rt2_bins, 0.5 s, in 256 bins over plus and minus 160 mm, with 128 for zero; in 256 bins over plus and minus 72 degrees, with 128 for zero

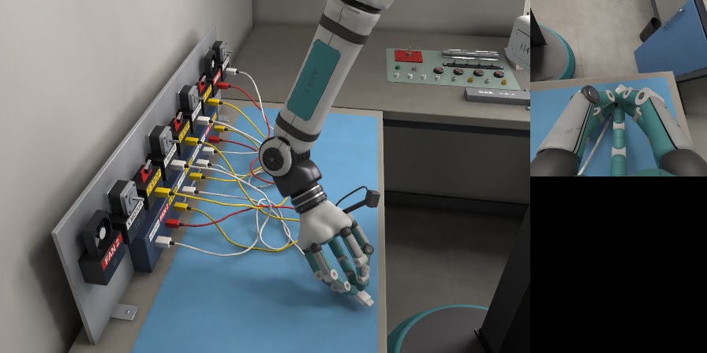R 500 157 40, -39 60 -70, 92 33 -23, 11, tips 0 -14 146, 11 -4 145, 8 10 145, -8 11 145, -13 -5 145. Camera 723 708 688, -10 -80 -59, -99 14 -1

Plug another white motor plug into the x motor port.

0 136 125 130 128 128 128 255 128 129 128 128 128 128 128 127 128 128 128 128 128 128 128
